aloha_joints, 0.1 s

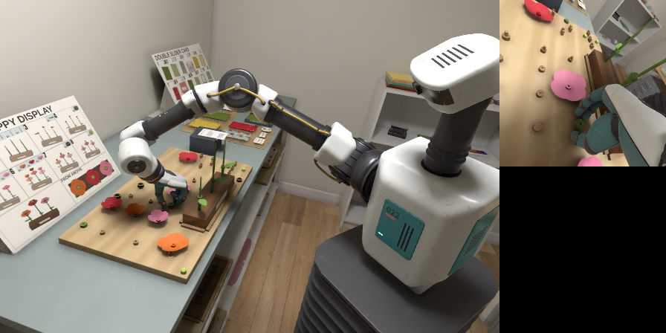R joints -44 132 66 -52 89 -27, 397 -518 42, -1 0 -100, -98 -21 1, 25, tips 15 27 125, 24 67 125, 6 67 125, -10 40 66, -21 39 60. Torso joints 227. Base. Camera 653 218 618, -51 -71 -49, -84 53 11
[-0.763, 2.310, 1.158, -0.916, 1.551, -0.468, 0.27, 0.015, 0.027, 0.125, 0.024, 0.067, 0.125, 0.006, 0.067, 0.125, -0.010, 0.040, 0.066, -0.021, 0.039, 0.060, 0.227, 0.000, 0.000, 0.000]

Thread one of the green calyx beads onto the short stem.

[-0.763, 2.308, 1.160, -0.916, 1.550, -0.467, 0.20, 0.015, 0.033, 0.125, 0.024, 0.063, 0.125, 0.006, 0.063, 0.125, -0.010, 0.040, 0.066, -0.021, 0.039, 0.060, 0.227, 0.000, 0.000, 0.000]
